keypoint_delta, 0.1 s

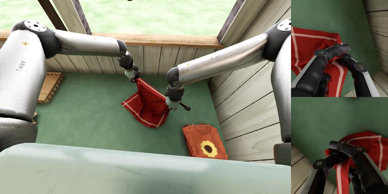R 176 623 340, 19 96 22, -61 29 -74, 0, tips 0 9 139, 23 -11 140, 0 18 151, -23 -13 140. L -68 618 549, 19 95 23, 62 -30 73, 0, tips 0 -3 142, 23 13 139, 0 -16 151, -23 13 140. Base. Head 5 57. Camera 802, 0 84 54, 100 0 0

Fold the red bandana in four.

R501500502t500511491i500500500m500468486r500499499 L499500503502500501502500501t500482487i500500500m500530486r500502499 B500500500 E500499
